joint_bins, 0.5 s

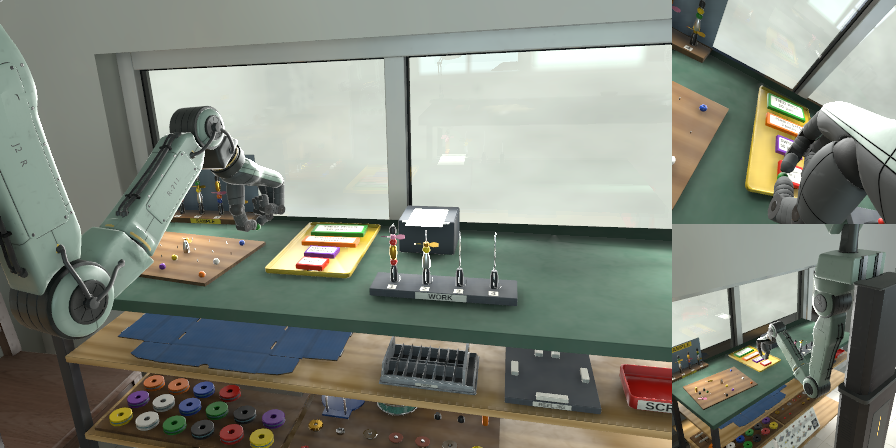R joints 7 1 124 -5 -86 8, 561 -60 107, 6 0 -100, 96 -28 5, 0, tips 22 42 129, 24 69 131, 8 53 81, -14 50 71. Torso joints 672. Base. Camera -364 -591 466, 88 35 -32, 35 -94 -6

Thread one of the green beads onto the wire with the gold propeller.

196 154 112 189 114 53 0 128 128 128 128 128 128 128 128 128 128 128 128 128 128 128 128
